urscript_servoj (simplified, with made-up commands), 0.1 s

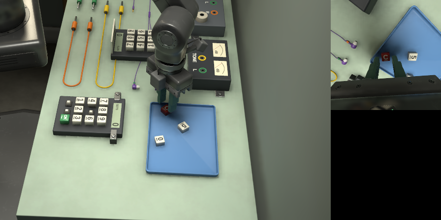R joints 35 53 88 0 39 119, 435 -343 41, 0 0 -100, 44 -90 0, 29. Torso joints 498. Camera 167 -1155 954, 21 64 -74, 97 -26 5
servoj([0.6101, 0.9286, 1.5332, -0.0066, 0.6767, 2.0815])
rq_move(188)
set_torso([0.498])

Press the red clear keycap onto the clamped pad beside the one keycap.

servoj([0.6105, 0.9527, 1.5320, -0.0070, 0.6533, 2.0816])
